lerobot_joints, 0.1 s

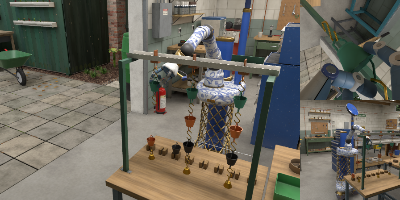R joints 5 38 6 70 135 -32 -129, 789 -99 510, 70 -34 -63, 60 -21 77, 48, tips 0 28 102, 31 14 149, -31 12 148. Torso joints 571. Base. Camera 1873 475 910, -81 -46 -37, -49 87 0
{"j1.pos": 5.0, "j2.pos": 38.0, "j3.pos": 6.0, "j4.pos": 70.1, "j5.pos": 134.6, "j6.pos": -31.6, "j7.pos": -129.5, "grip.pos": 34, "thumb_x.pos": 0.0, "thumb_y.pos": 28.5, "thumb_z.pos": 102.5, "index_x.pos": 31.4, "index_y.pos": 14.0, "index_z.pos": 148.9, "middle_x.pos": -31.5, "middle_y.pos": 11.9, "middle_z.pos": 148.3, "t1.pos": 571.0, "forward.pos": 0.0, "left.pos": 0.0, "turn_left.pos": 0.0}

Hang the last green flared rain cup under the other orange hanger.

{"j1.pos": 5.3, "j2.pos": 38.0, "j3.pos": 6.3, "j4.pos": 69.9, "j5.pos": 134.8, "j6.pos": -31.7, "j7.pos": -129.9, "grip.pos": 24, "thumb_x.pos": 0.0, "thumb_y.pos": 28.4, "thumb_z.pos": 102.2, "index_x.pos": 16.7, "index_y.pos": 11.7, "index_z.pos": 145.5, "middle_x.pos": -16.2, "middle_y.pos": 10.1, "middle_z.pos": 144.8, "t1.pos": 571.1, "forward.pos": 0.1, "left.pos": 0.1, "turn_left.pos": 0.0}
